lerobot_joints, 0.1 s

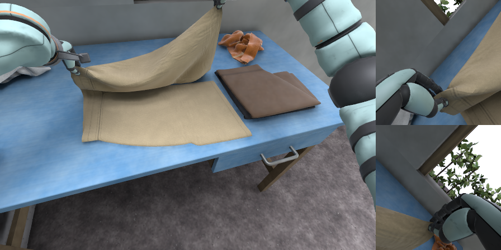R joints 97 49 -34 67 78 -91 51, 753 -215 1071, 26 3 -97, 96 10 26, 0, tips 15 37 102, 18 49 106, 5 46 104. L joints 91 58 -59 94 72 -89 90, 693 182 933, 21 2 -98, -97 -10 -21, 1, tips 16 -37 102, 18 -52 106, 1 -49 104. Torso joints 133. Base. Head -11 34. Camera 226 -18 1232, 62 -16 -77, -19 -98 6
{"right_j1.pos": 97.0, "right_j2.pos": 48.6, "right_j3.pos": -33.7, "right_j4.pos": 66.7, "right_j5.pos": 78.1, "right_j6.pos": -91.0, "right_j7.pos": 50.8, "right_grip.pos": 0, "right_thumb_x.pos": 15.3, "right_thumb_y.pos": 37.0, "right_thumb_z.pos": 102.2, "right_index_x.pos": 17.9, "right_index_y.pos": 48.6, "right_index_z.pos": 105.9, "right_middle_x.pos": 5.3, "right_middle_y.pos": 45.8, "right_middle_z.pos": 104.4, "left_j1.pos": 90.9, "left_j2.pos": 57.7, "left_j3.pos": -58.6, "left_j4.pos": 93.5, "left_j5.pos": 72.3, "left_j6.pos": -89.0, "left_j7.pos": 90.0, "left_grip.pos": 1, "left_thumb_x.pos": 15.6, "left_thumb_y.pos": -37.2, "left_thumb_z.pos": 102.5, "left_index_x.pos": 17.7, "left_index_y.pos": -51.8, "left_index_z.pos": 106.3, "left_middle_x.pos": 1.1, "left_middle_y.pos": -48.9, "left_middle_z.pos": 104.4, "t1.pos": 133.0, "forward.pos": 0.0, "left.pos": 0.0, "turn_left.pos": 0.0, "pan.pos": -11.5, "tilt.pos": 34.4}

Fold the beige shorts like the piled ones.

{"right_j1.pos": 96.8, "right_j2.pos": 48.8, "right_j3.pos": -33.6, "right_j4.pos": 67.2, "right_j5.pos": 78.2, "right_j6.pos": -91.2, "right_j7.pos": 51.1, "right_grip.pos": 0, "right_thumb_x.pos": 18.9, "right_thumb_y.pos": 69.4, "right_thumb_z.pos": 79.9, "right_index_x.pos": 15.6, "right_index_y.pos": 19.5, "right_index_z.pos": 89.2, "right_middle_x.pos": 4.3, "right_middle_y.pos": 34.0, "right_middle_z.pos": 97.5, "left_j1.pos": 90.9, "left_j2.pos": 57.7, "left_j3.pos": -58.6, "left_j4.pos": 93.6, "left_j5.pos": 72.3, "left_j6.pos": -89.0, "left_j7.pos": 90.0, "left_grip.pos": 0, "left_thumb_x.pos": 18.9, "left_thumb_y.pos": -70.2, "left_thumb_z.pos": 80.2, "left_index_x.pos": 15.7, "left_index_y.pos": -20.9, "left_index_z.pos": 88.9, "left_middle_x.pos": 3.7, "left_middle_y.pos": -36.4, "left_middle_z.pos": 97.6, "t1.pos": 133.0, "forward.pos": 0.0, "left.pos": 0.0, "turn_left.pos": 0.0, "pan.pos": -11.3, "tilt.pos": 34.5}
